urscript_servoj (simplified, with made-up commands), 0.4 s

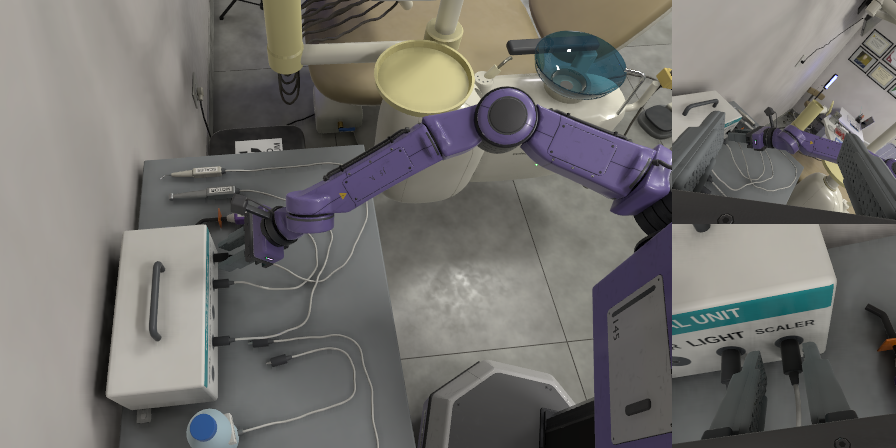R joints 99 19 58 63 73 29 34, 769 -98 68, 71 24 -66, 33 -94 0, 32. L joints 147 96 60 123 125 40 -15, 488 250 409, 65 -76 -7, -66 -61 44, 94. Torso joints 711. Camera 501 264 931, 9 -48 -87, -97 -22 2
right: servoj([1.7337, 0.3304, 1.0045, 1.0912, 1.2732, 0.5103, 0.5948])
right: rq_move(168)
left: servoj([2.5649, 1.6706, 1.0552, 2.1421, 2.1797, 0.6982, -0.2559])
left: rq_move(0)
set_torso([0.711])

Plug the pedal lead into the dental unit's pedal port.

right: servoj([1.8786, 0.3563, 0.9392, 1.4854, 0.8352, 0.6526, 1.1242])
left: servoj([2.5658, 1.6688, 1.0565, 2.1410, 2.1785, 0.6990, -0.2531])
